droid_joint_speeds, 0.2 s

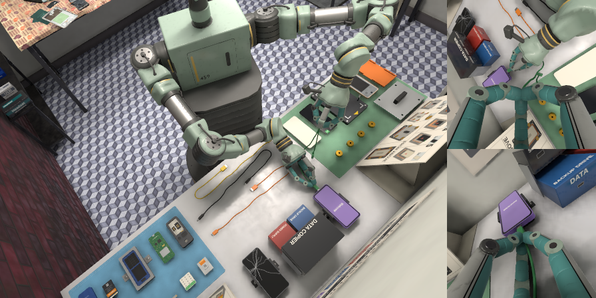R joints 74 -12 -118 90 34 -105 -59, 531 199 833, 91 27 -31, -15 -48 -86, 0, tips 0 -5 147, 6 5 148, -6 5 148. L joints 102 73 -86 127 124 -84 92, 425 255 1014, 31 -39 -87, -94 -25 -22, 0, tips 0 6 134, 5 -4 135, -7 -5 134. Torso joints 308. Base. Camera 871 -105 1873, -49 4 -87, 30 95 -12

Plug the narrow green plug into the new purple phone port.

[0.02, 0.00, -0.01, -0.05, -0.01, 0.07, -0.02, 1.00, 0.000, 0.000, 0.000, 0.000, 0.000, 0.000, 0.000, 0.000, 0.000, 0.00, 0.00, 0.00, 0.00, 0.00, 0.00, 0.00, 0.98, 0.000, 0.000, 0.000, 0.000, 0.000, 0.000, 0.000, 0.000, 0.000, 0.000, 0.000, 0.000, 0.00]
